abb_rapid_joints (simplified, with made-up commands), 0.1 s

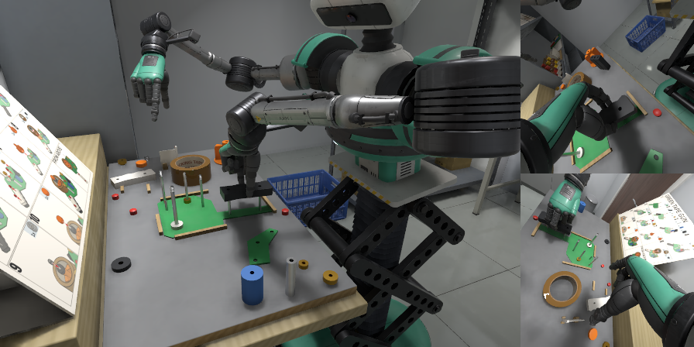R joints 79 58 -43 94 103 -89 -34, 516 -243 211, 0 0 -100, 37 93 0, 72, tips 15 -12 123, 16 106 124, 6 44 75, -10 40 66, -21 39 60. L joints 118 45 -111 121 119 -45 -36, 372 8 86, 1 0 -100, 14 99 0, 31, tips 15 -23 124, 23 -69 125, 7 -69 125, -10 -43 56, -22 -42 51. Torso joints 212. Base. Camera 587 643 440, -33 -84 -43, -93 36 -1
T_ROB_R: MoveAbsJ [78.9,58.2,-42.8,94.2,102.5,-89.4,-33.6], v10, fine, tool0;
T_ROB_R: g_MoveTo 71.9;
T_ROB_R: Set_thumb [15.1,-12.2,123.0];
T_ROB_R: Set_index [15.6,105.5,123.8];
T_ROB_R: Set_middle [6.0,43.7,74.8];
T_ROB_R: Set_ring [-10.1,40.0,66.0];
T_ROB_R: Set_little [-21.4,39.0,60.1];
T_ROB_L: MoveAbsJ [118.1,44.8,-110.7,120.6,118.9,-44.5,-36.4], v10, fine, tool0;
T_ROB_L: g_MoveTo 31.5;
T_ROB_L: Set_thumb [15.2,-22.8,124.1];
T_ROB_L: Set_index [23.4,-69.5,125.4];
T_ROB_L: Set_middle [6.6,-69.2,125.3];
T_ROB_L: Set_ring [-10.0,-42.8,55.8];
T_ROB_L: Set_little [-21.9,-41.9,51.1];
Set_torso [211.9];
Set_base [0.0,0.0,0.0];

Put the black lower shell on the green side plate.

T_ROB_R: Set_thumb [14.9,-12.0,123.1];
T_ROB_R: Set_index [15.8,105.6,124.2];
T_ROB_R: Set_middle [6.3,43.8,74.8];
T_ROB_R: Set_ring [-10.2,40.8,66.5];
T_ROB_R: Set_little [-21.1,39.1,60.0];
T_ROB_L: MoveAbsJ [117.3,44.6,-111.3,120.5,118.0,-43.8,-36.4], v40, fine, tool0;
T_ROB_L: g_MoveTo 16.5;
T_ROB_L: Set_thumb [17.2,-46.8,117.4];
T_ROB_L: Set_index [22.7,-56.8,122.1];
T_ROB_L: Set_middle [6.0,-58.1,121.8];
T_ROB_L: Set_ring [-10.3,-42.2,56.0];
T_ROB_L: Set_little [-21.4,-41.5,51.1];
Set_base [0.1,0.2,0.0];
